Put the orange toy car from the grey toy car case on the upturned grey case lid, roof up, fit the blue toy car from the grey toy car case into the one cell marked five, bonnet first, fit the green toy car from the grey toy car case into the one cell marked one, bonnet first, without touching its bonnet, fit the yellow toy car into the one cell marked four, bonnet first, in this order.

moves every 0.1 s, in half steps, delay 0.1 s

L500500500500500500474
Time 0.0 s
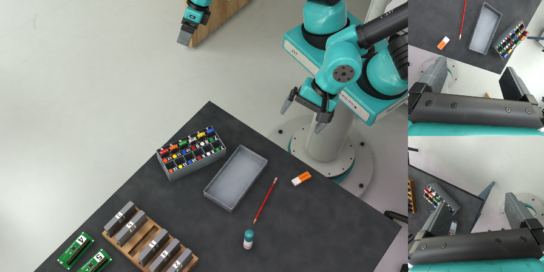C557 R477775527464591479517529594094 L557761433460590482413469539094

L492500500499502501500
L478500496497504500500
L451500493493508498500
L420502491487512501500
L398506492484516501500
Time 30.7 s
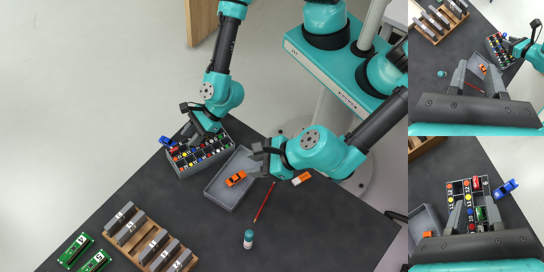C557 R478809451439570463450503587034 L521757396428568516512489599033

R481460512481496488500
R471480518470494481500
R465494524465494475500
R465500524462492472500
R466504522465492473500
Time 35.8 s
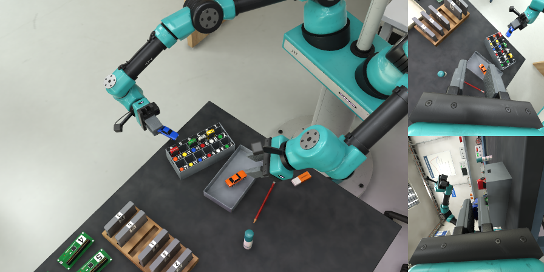C557 R454813462560497420498600495011 L521757396428568516512489599033

R510466491487484549500
R513468491486480553500
R515470489483478553500
R515468489483476553500
R516470491483474553500
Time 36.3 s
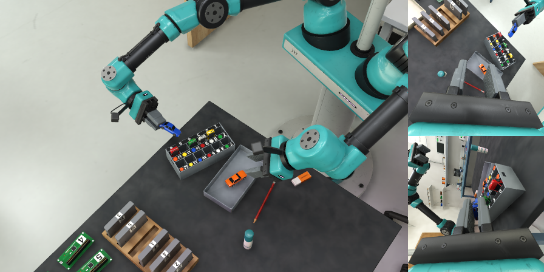C557 R457804460568516429458588479011 L521757396428568516512489599033

R518472490483472550500
R519476488485470549500
R520478490483468547500
R520478490483466547500
R520480490485464546500
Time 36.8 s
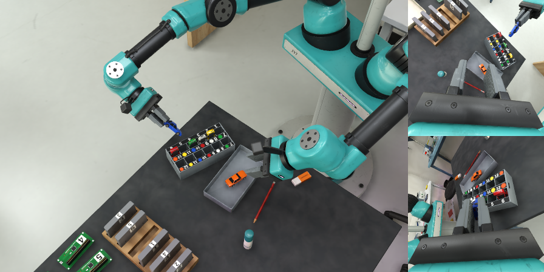C557 R462797457573542446432551448011 L521757396428568516512489599033

R522482488485462543500
R522488488485460540500
R522488491487456539500
R522490491487454539500
R520492490488454538500
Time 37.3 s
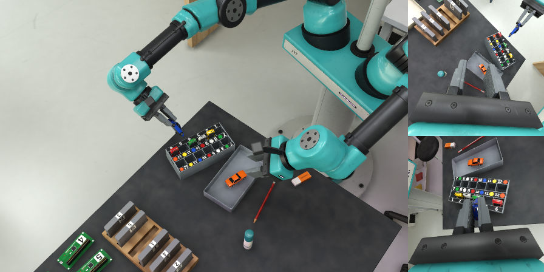C557 R467793455569562464442519421011 L521757396428568516512489599033

R519494491490454533500
R517496492491450532500
R517500492493448531500
R517502492496448528500
R515504492497446527500
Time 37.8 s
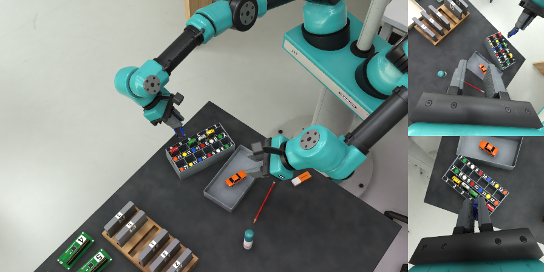C557 R472791452558581486482496402010 L521757396428568516512489599033

R513504491499444523500
R512506492500446521500
R509514492500448518500
R507522493502454514500
R504524496504468510500
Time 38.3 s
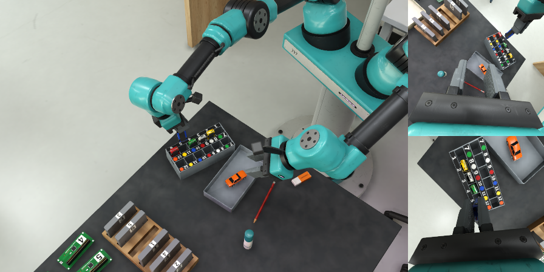C557 R475793450540591511534496406010 L521756396428568516512489599033

R503518497503482506500
R501512499501492501500
hold
hold
R497504503
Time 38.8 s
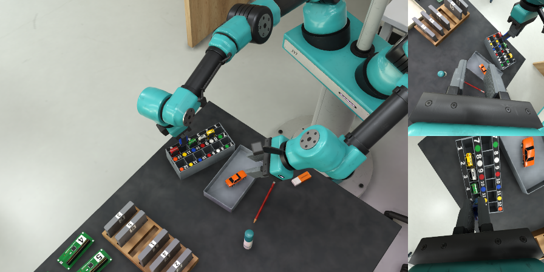C557 R476797449533593518550500413010 L521757396428568516512489599033

R497510505500502500500
R498522504
R499534501
R500540500
R500540500
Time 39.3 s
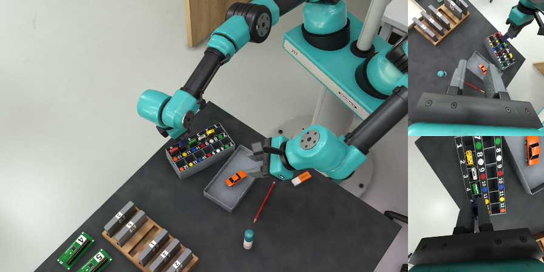C557 R476803450533593518549500413010 L521757396428568516512489599033

R500540500
R500540500
R500536500
R500532500
R500524500
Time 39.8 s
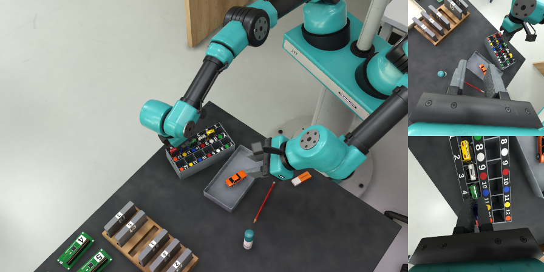C557 R476814450533593518549500413010 L521757396428568516512489599033

R500516500500500500523
R500508500
hold
hold
hold
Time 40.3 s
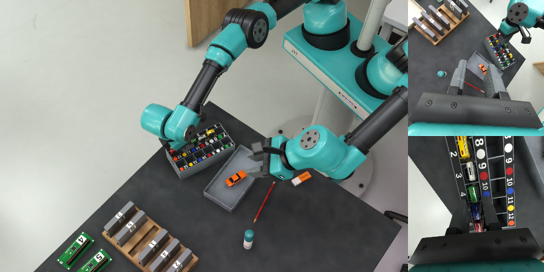C557 R476817450533593518549500413031 L521757396428568516512489599033

hold
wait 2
R500484500
R500468500
R500454500500496503500
R500452503503488506500
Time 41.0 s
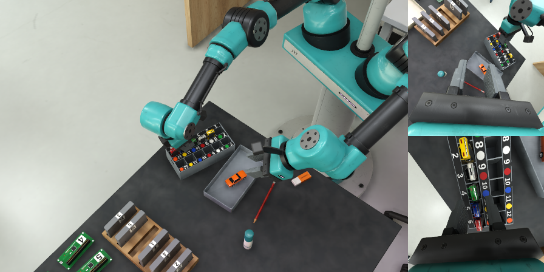C557 R476813450533593518549499413033 L521756396428568516512489599033

R501464504502476511500
R503482506503464516500
R502490509503454519500
R501492510503448519500
R500492508505444517500
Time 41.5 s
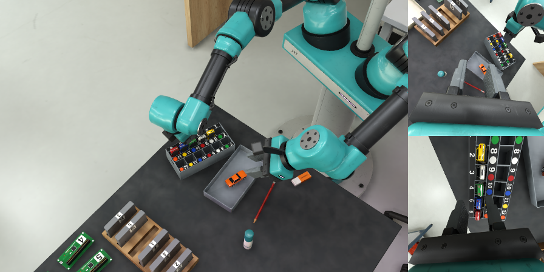C557 R476805452516595527570508429033 L521757396428568516512489599033

R498494507508442517500
R498494507508444515500
R500492506508444515500
R497494505508444512500
R498494504509444510500
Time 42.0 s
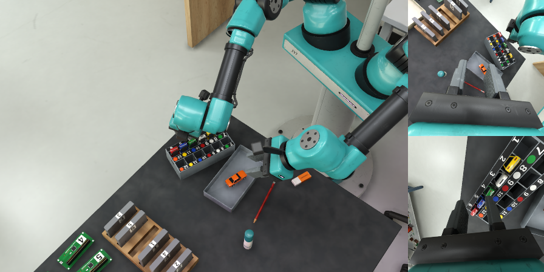C557 R476803454482593533595525482033 L521757396428568516512489599033

R497496503511444509500
R499496501511442509500
R497496503509444508500
R497496503511444506500
R497496500512444508500
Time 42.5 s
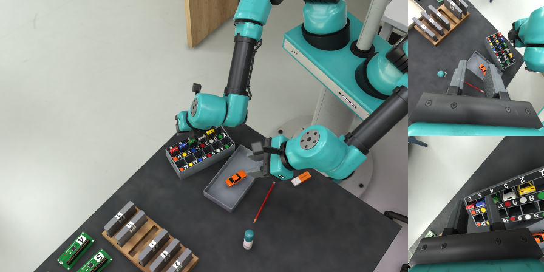C557 R475802455459588526588531536033 L521757396428568516512489599033

R499498499514444506500
R499498499512442505500
R497500497512442505500
R499498496512444505500
R502500496515444505500
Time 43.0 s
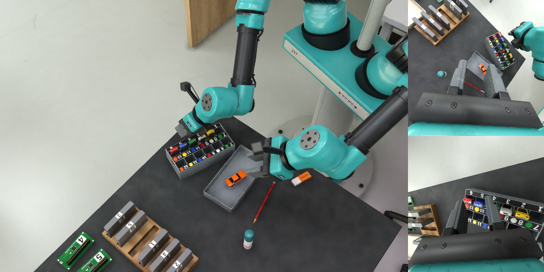C557 R474802454444583510554527580033 L521757396428568516512489599033

R502500496514444506500
R503504495512444505500
R504502496514444504500
R504504496515444505500
R504504496514444506500
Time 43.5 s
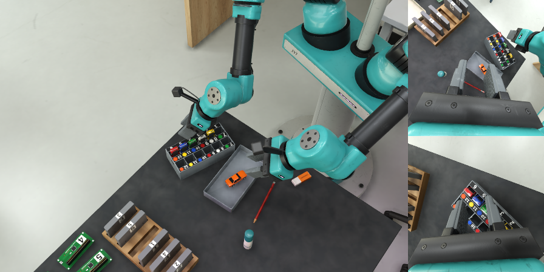C557 R475802453441580490503515599033 L521756396428568516512489599033

R506506495512444508500
R506514495512448508500
R507522496511454506500
R504524499508468503500
R504522499504480502500
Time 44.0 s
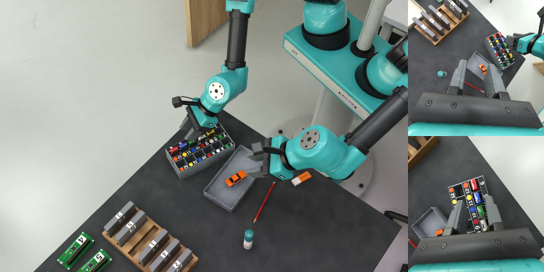C557 R477805451445579473459503591033 L521757396428568516512489599033

R501514499
R500506500500498500500
hold
hold
R500508500
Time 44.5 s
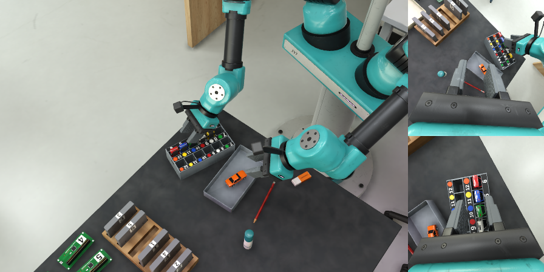C557 R477808451446579469451500587033 L521757396428568516512489599033

R499520499
R500530497
R500532497500500500488
R500526500
R499516501
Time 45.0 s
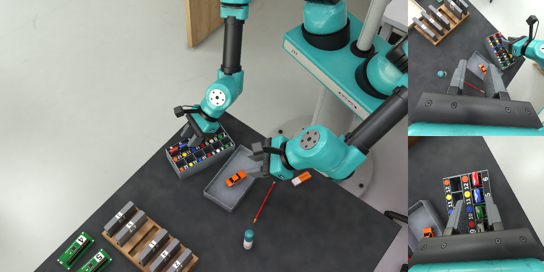C557 R477814451446579469451501587028 L521757396428568516512489599033

R500508500
hold
hold
R500500500500500500479
hold
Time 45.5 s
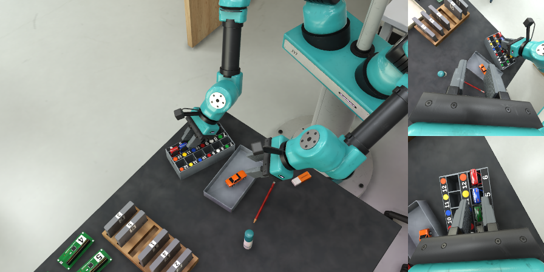C557 R477816451446579469451501587021 L521757396428568516512489599033

hold
hold
hold
hold
R500486500
R500468500
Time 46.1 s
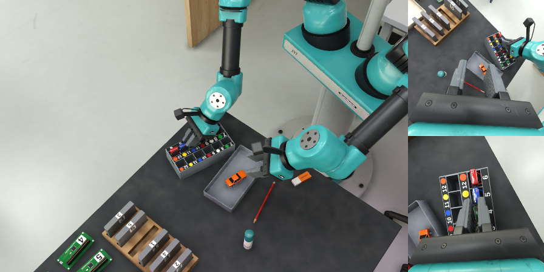C557 R477816451446579469451501587011 L521757396428568516512489599033

R500446500
R500432500
R500424500
R503432500
R516450509
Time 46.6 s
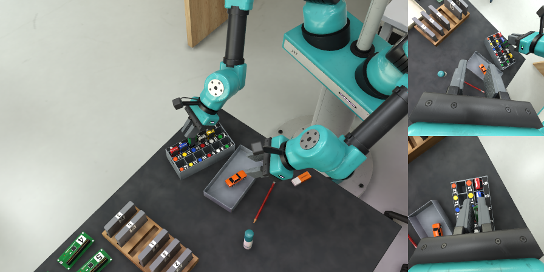C557 R477799451447579469451501587011 L521757396428568516512489599033

R536470519
R560486534
R578496545
R577504544
R563512537501500499500
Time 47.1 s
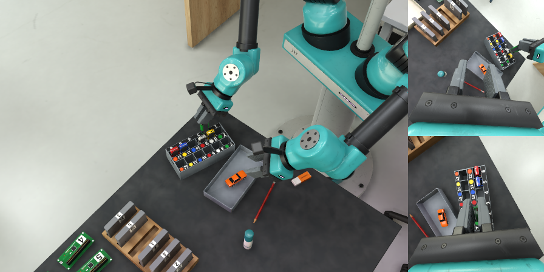C557 R492793459446578469451501587011 L521757396428568516512489599033

R538516522
R515514508
R504510502
R500504500
hold
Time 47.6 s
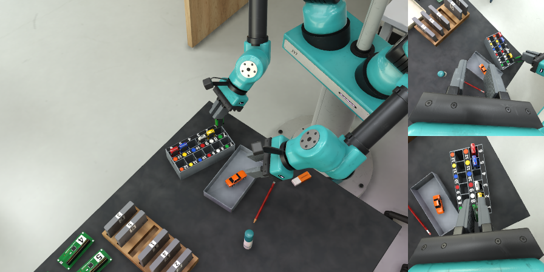C557 R499796463447579470451500587011 L521757396428568516512489599033

hold
R500508500
R500520500
R500532500
R500538500
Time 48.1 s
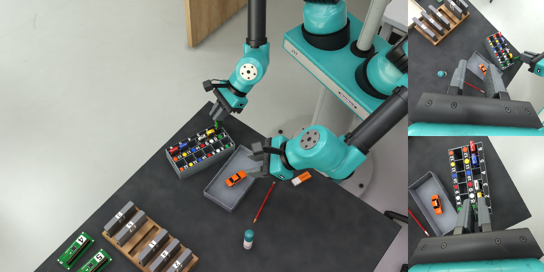C557 R499799463447579470451500587011 L521756396428568516512489599033

R500540500
R499538501
R500536500
R500534500
R500534500
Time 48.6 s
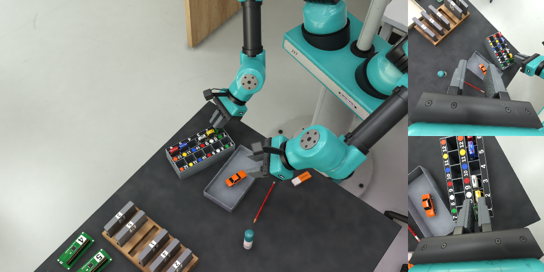C557 R499811463447579470451500587011 L521756396428568516512489599033

R500530500
R500522500
R500514500500500500523
R500506500
hold
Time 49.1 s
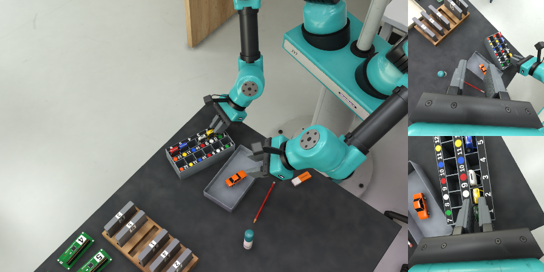C557 R499816463446579470451500587021 L521757396428568516512489599033

hold
hold
hold
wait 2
R500486500
R497470500
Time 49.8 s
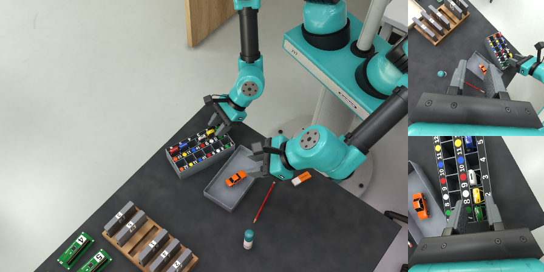C557 R499816463447579470451500587034 L521757396428568516512489599033

R489462494
R477466486
R470480481500500503500
R467492481
R479498489
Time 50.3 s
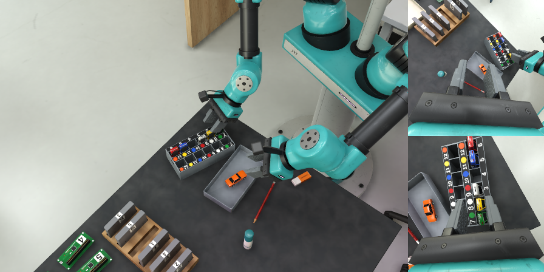C557 R494808460446578470451500587034 L521757396428568516512489599033

hold
hold
R500510500
R500520500
R500530500
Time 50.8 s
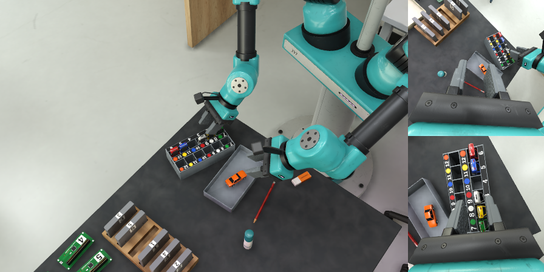C557 R492809459446578470451500587034 L521756396428568516512489599033

R500532500500500500487
R500526500
R500518500
hold
hold
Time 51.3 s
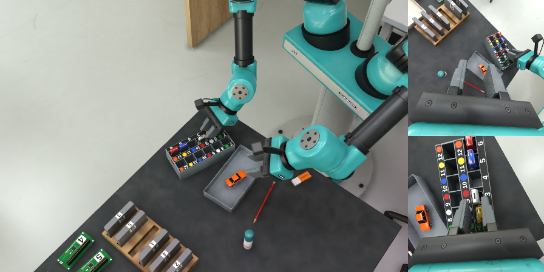C557 R492816459446578470451500587021 L521757396428568516512489599033

hold
R500500500499500499480
hold
R500500500500500500500
hold
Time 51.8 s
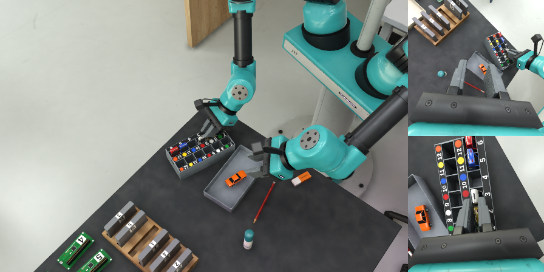C557 R492816459446578469451501587011 L521757396428568516512489599033

hold
hold
R500488500
R500474500
R500456500
R500442500
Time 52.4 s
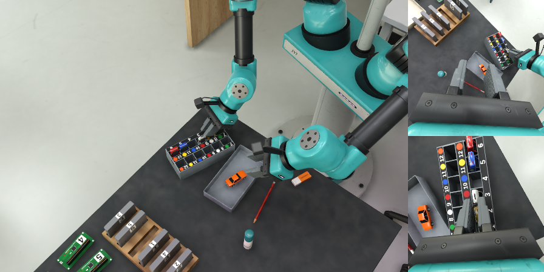C557 R492813459446578469451500587010 L521756396428568516512489599033

R500430500
R500432500
R495444497
R485458489
R463478477
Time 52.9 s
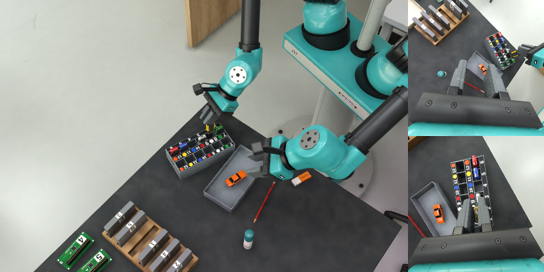C557 R491795458446578469451500587010 L521756396428568516512489599033

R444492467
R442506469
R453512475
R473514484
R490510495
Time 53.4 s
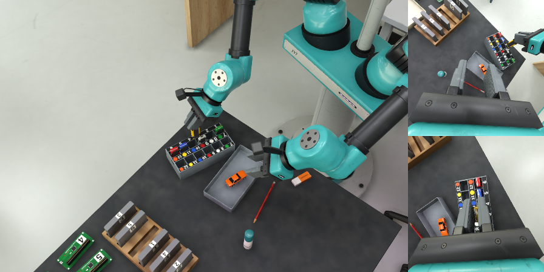C557 R479795452446579470451500587010 L521757396428568516512489599033

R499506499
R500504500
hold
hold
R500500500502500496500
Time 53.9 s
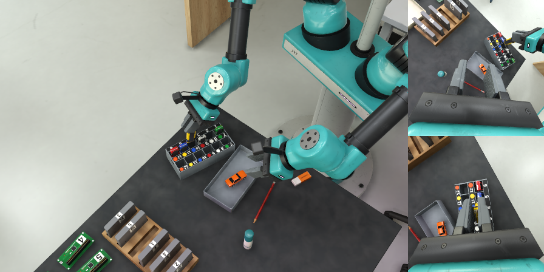C557 R478797451446578470451500587010 L521757396428568516512489599033

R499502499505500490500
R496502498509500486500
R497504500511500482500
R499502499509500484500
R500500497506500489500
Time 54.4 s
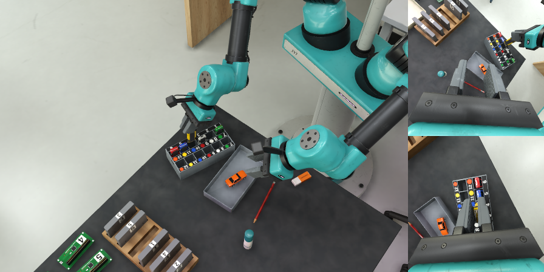C557 R477797451456586475451501587010 L521757396428568516512489599033

R500500500
R500500500501502499500
R500500500
hold
R500502500
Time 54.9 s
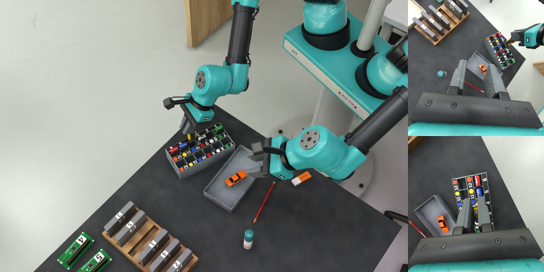C557 R477797451459588477452500588010 L521756396428568516512489599033

R500510500
R501520501
R501530501
R500536500
R500538500500498500500
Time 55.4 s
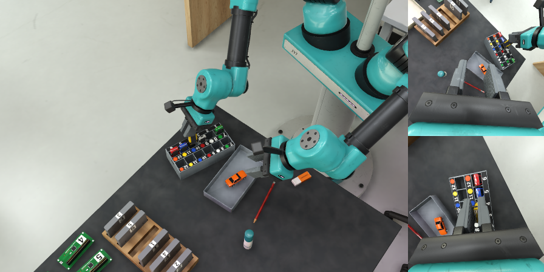C557 R477803451459588477452500588010 L521757396428568516512489599033

R500536500
R500536500
R500534500
R500532500
R500530500
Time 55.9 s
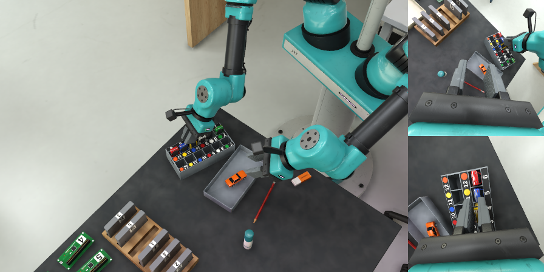C557 R477813451459588477451500587010 L521757396428568516512489599033

R500522500
R500514500500500500523
hold
hold
hold
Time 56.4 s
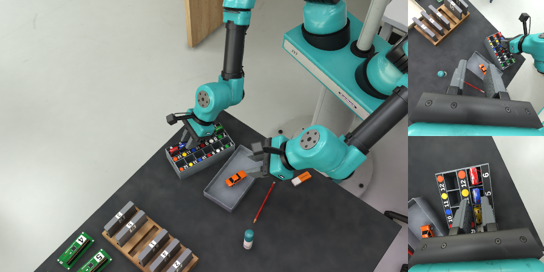C557 R477817451459588477451500587029 L521757396428568516512489599033

hold
hold
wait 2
R500482500
R503460503
R513436518
